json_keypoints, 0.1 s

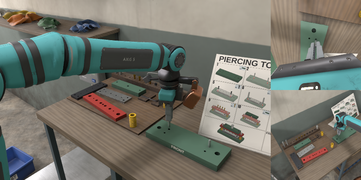R 613 -264 80, -1 0 -100, 100 8 -1, 7. Base. Camera -111 -486 572, 81 39 -45, 40 -91 -6
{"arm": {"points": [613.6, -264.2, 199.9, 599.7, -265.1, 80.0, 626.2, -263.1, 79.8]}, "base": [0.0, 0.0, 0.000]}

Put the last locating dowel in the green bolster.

{"arm": {"points": [613.5, -264.2, 186.4, 602.9, -264.8, 66.5, 622.8, -263.3, 66.4]}, "base": [0.2, 0.0, 0.000]}
